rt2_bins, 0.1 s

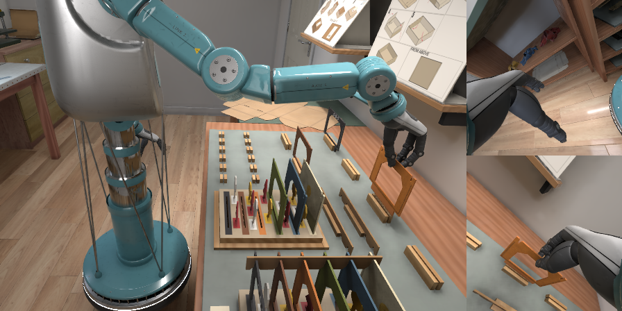R 550 -639 995, 6 -2 -100, 94 -35 6, 0, tips 15 40 124, 21 55 125, 4 55 125. L 144 310 581, -1 0 -100, -100 0 1, 96, tips 15 12 123, 21 -106 124, 4 -106 125. Base. Camera -38 -1019 1317, 37 79 -49, 92 -40 5

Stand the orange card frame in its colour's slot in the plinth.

0 128 128 128 128 128 128 254 128 128 128 128 128 128 128 128 128 128 128 128 128 128 128 0 128 128 128 128 128 128 128 128 128 128 128 128
